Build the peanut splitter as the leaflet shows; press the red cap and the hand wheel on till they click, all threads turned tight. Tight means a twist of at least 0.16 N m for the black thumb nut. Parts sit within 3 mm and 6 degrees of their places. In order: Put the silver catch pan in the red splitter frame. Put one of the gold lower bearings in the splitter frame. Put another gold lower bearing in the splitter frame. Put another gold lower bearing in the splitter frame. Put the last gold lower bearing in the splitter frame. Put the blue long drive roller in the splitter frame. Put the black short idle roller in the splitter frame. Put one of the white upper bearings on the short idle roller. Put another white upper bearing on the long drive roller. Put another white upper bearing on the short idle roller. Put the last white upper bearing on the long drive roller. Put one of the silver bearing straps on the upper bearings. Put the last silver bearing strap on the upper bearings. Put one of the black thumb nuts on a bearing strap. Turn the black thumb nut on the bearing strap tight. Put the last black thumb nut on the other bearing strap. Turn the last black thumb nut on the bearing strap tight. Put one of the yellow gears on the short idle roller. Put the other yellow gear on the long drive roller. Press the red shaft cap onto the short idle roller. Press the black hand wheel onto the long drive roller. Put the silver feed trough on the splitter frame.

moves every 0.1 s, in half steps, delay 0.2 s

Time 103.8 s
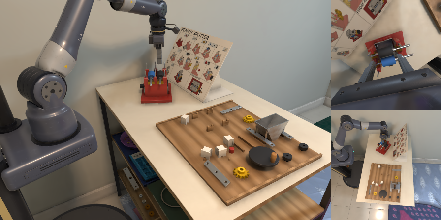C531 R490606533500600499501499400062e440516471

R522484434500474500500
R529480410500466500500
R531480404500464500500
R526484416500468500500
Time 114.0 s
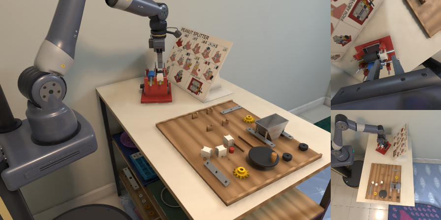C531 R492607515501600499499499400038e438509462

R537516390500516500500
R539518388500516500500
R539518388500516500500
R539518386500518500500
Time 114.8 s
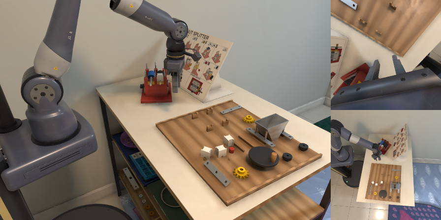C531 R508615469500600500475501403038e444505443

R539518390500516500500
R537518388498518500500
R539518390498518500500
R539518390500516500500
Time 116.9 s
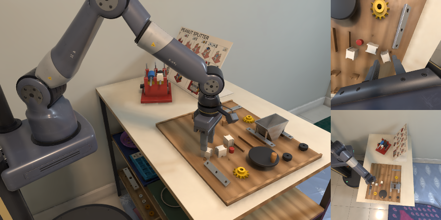C531 R529636409500600500446500416038e466520416

hold
hold
R500512498
R502526496
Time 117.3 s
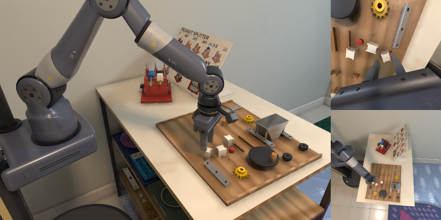C531 R529637410500600500446500416038e466520416

R502532496
R500526498
R498514500
hold
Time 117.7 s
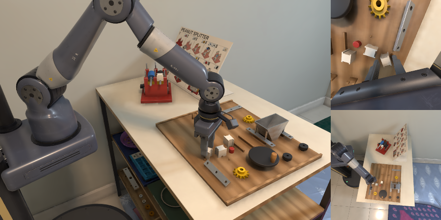C531 R530642409500600500446500416038e469523415

hold
R498498500500500500462
hold
hold
hold
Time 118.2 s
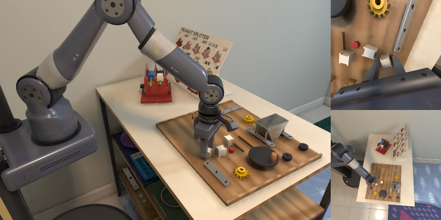C531 R530643409500600500446500416034e470524415

hold
hold
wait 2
R498474504
R494450510
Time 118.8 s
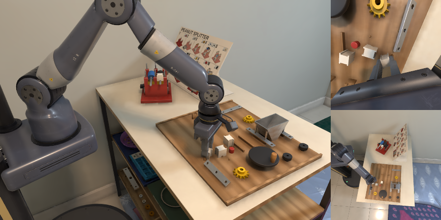C531 R530643409500600500446500416022e470524415

R482446534500496500500
R470454560500490500500
R466462574498488500500
R464472576500488500500
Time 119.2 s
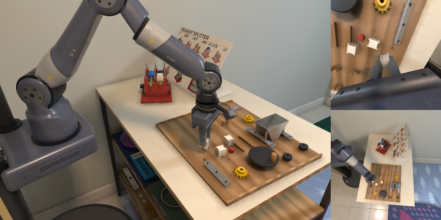C531 R527634414500600500448500414022e465519417

R470480564502490500500
R478484546500494500500
R488490524
R494498508
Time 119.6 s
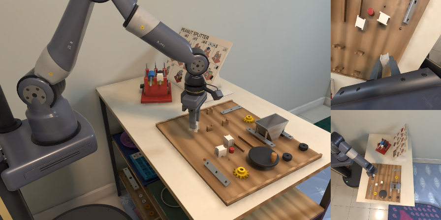C531 R520628429500600500455500410022e458512425

R498500500502500500500
hold
hold
hold
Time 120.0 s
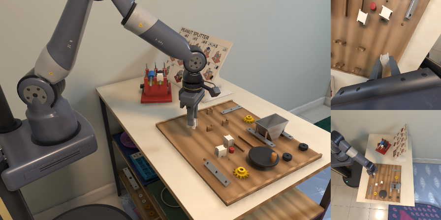C531 R519628431500600500456500410022e456511427

hold
B501501500
hold
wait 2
R486490526500496500500
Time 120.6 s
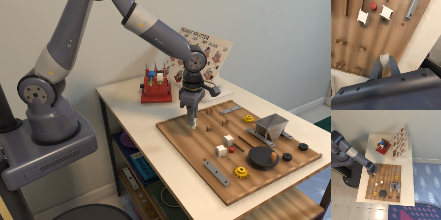C531 R520628432500600500456500410022e457511427

R474482556500492500500
R464474580500488500500
R455472592500486500500
R451468600500484500500
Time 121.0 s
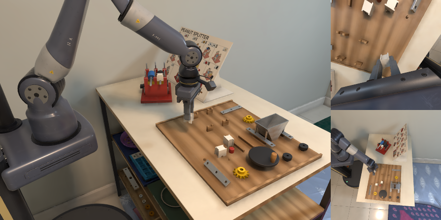C531 R516625440501600500460500408022e454509430

R451468602502484502500
R451468602502484502500
R451468600502486502500
R451468602500486500500
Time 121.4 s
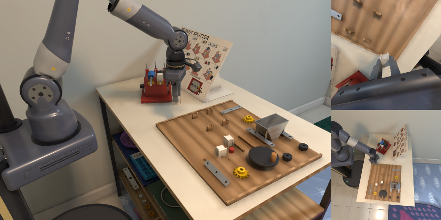C531 R506618462500600500471500404022e445505438

R453468600500484500500
R453466602502484502500
R453466602502484502500
R453468602502484500500
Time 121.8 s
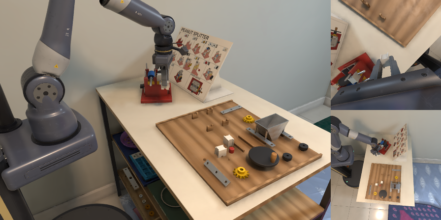C531 R495611484500600499483499402022e438503446

R453468600502484500500
R453468596500486500500
R457474588500486500500
R470496564502490502500
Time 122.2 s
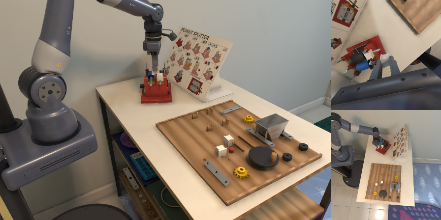C531 R485604507500600500495500400022e433503453

R482516538502494502500
R494516516
hold
hold
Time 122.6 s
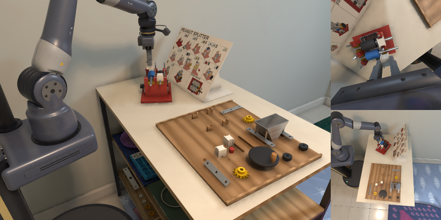C531 R479605520500600500501500400022e431505460

hold
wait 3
R500500496
hold
hold
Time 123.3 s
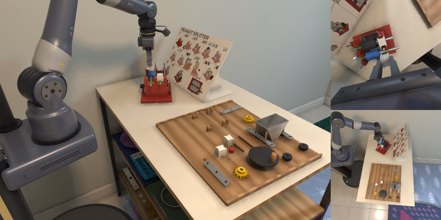C531 R479605520500600500501500400022e432506461

hold
R500516498
R500536498498498500500
R500544498
R500540500
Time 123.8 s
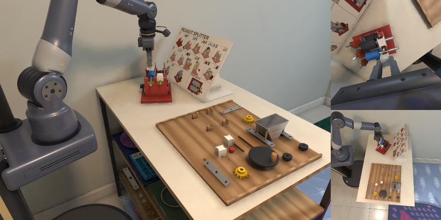C531 R479607519500600500501500400022e432506461

R500532498
R500526498
R500524498
R502524498
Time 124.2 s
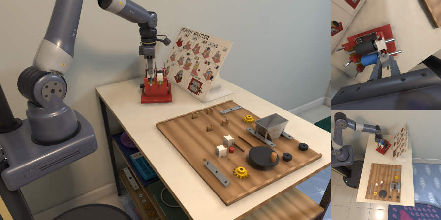C531 R479616520500600499502499400022e435509465

R502512498
hold
hold
hold
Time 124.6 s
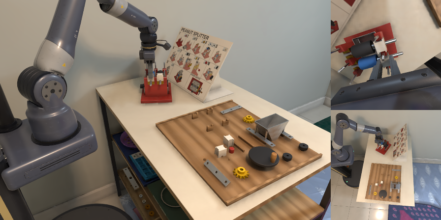C531 R479620520499600499502499400022e436510466

hold
R500500498500500498510
R500500498500500498508
R500500498500500500500
R500498498
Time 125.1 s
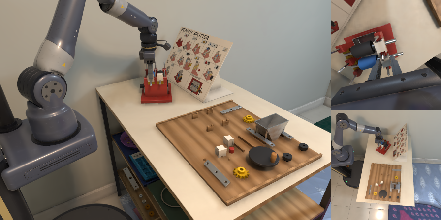C531 R479620519500600499502499400031e436510466

R500490498
R500476498
R498462498
R498452498
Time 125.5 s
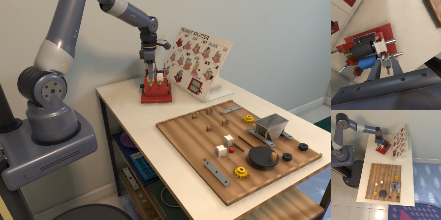C531 R479619519500600499502499400030e436510466

R500450498
R500456498
R498470498
R498484498
